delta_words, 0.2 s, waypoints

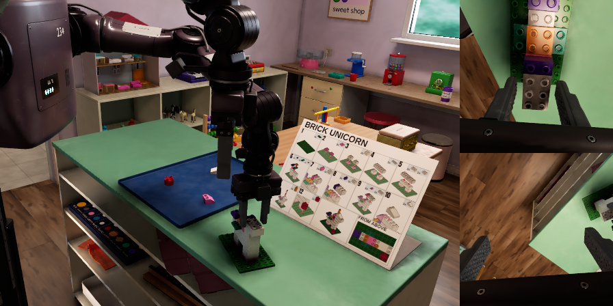R 5 267 628, 0 100 0, 4 0 100, 110. L 83 528 849, 0 100 0, 94 0 34, 44. Base. Camera 644, 2 38 92, 100 -5 0

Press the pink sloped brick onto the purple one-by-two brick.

R right 0 tipaway 0 L left 6 up 19 away 13 cw 5 B500500500
